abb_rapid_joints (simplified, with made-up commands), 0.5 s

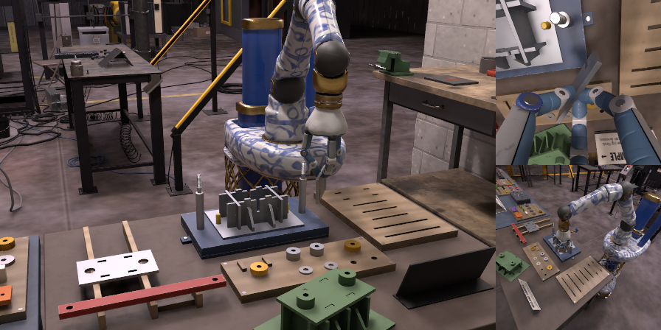R joints 7 34 -11 81 5 65 -70, 571 -138 985, 0 -2 -100, 62 78 -2, 2, tips 0 -12 147, 5 5 146, -6 5 145. Torso joints 519. Base. Camera 1561 -680 1388, -89 32 -33, 34 94 0
MoveAbsJ [7.4,34.4,-10.6,80.6,5.1,65.4,-69.9], v10, fine, tool0;
g_MoveTo 1.5;
Set_thumb [0.0,-11.6,146.8];
Set_index [5.2,4.9,145.7];
Set_middle [-5.8,5.0,145.2];
Set_torso [519.5];
Set_base [0.0,0.0,0.0];

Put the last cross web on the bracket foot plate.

MoveAbsJ [20.1,31.0,-7.0,82.7,1.7,65.4,-101.0], v200, fine, tool0;
g_MoveTo 3.9;
Set_thumb [0.0,4.9,137.3];
Set_index [-11.0,-6.2,132.8];
Set_middle [10.0,-6.0,134.0];
Set_base [0.0,0.1,0.0];
